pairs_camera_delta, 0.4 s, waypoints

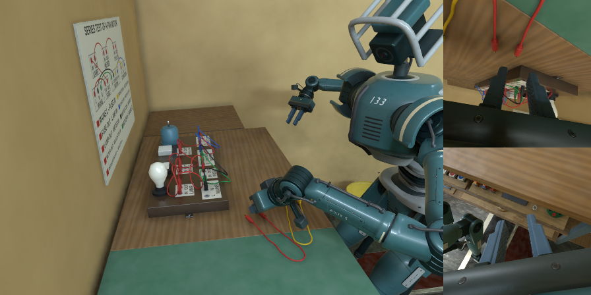R 323 -119 1587, -49 86 -14, -67 -26 70, 28. L 102 164 950, -31 41 86, -88 22 -43, 28. Base. Camera 595, -5 -92 -38

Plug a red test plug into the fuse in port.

L: position x=-18 y=+33 z=+56 rotation rx=+0.1 ry=+0.9 rz=+0.4 | base forward=+0 left=+0 turn_left=+0.0
